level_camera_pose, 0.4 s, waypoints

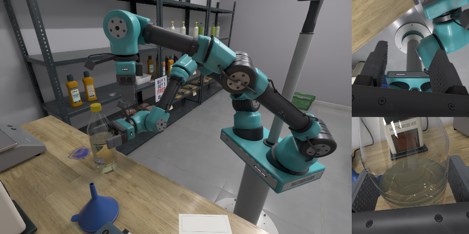R -255 379 559, -71 0 -70, -70 0 71, 94. L -146 204 556, 0 100 0, -17 0 99, 58. Camera 520, 1 46 89, 100 -2 0
R436595390429500430430500571094 L464551389500600500483500599058

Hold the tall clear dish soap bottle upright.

R435595388429500430430500571080
